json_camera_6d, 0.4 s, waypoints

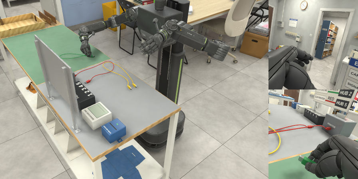R -336 -266 1805, 42 85 31, -22 43 -88, 4, tips 16 38 103, 18 54 106, 3 54 107, -8 32 49, -18 31 46. L 34 -203 1135, -86 50 9, -8 -31 95, 81, tips 13 10 103, 18 -89 104, 3 -89 105, -11 -90 102, -24 -88 86. Base. Camera 912, 1 -80 -60
{"right": {"position": [-0.336, -0.266, 1.805], "rotation": [0.878, -0.301, -0.371, -0.224, 0.426, -0.877], "gripper": 0.004, "thumb": [0.016, 0.038, 0.103], "index": [0.018, 0.054, 0.106], "middle": [0.003, 0.054, 0.107], "ring": [-0.008, 0.032, 0.049], "little": [-0.018, 0.031, 0.046]}, "left": {"position": [0.034, -0.203, 1.135], "rotation": [-0.504, -0.807, -0.309, -0.083, -0.310, 0.947], "gripper": 0.081, "thumb": [0.013, 0.010, 0.103], "index": [0.018, -0.089, 0.104], "middle": [0.003, -0.089, 0.105], "ring": [-0.011, -0.090, 0.102], "little": [-0.024, -0.088, 0.086]}, "base": [0.000, 0.000, 0.000]}

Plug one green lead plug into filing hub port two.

{"right": {"position": [-0.318, -0.238, 1.746], "rotation": [0.603, -0.388, -0.697, -0.398, 0.612, -0.684], "gripper": 0.000, "thumb": [0.016, 0.047, 0.099], "index": [0.017, 0.046, 0.104], "middle": [0.004, 0.049, 0.106], "ring": [-0.008, 0.032, 0.050], "little": [-0.018, 0.032, 0.046]}, "left": {"position": [0.034, -0.203, 1.136], "rotation": [-0.503, -0.807, -0.309, -0.083, -0.311, 0.947], "gripper": 0.081, "thumb": [0.013, 0.010, 0.103], "index": [0.018, -0.089, 0.104], "middle": [0.003, -0.089, 0.105], "ring": [-0.011, -0.090, 0.102], "little": [-0.024, -0.088, 0.086]}, "base": [0.000, 0.000, 0.000]}
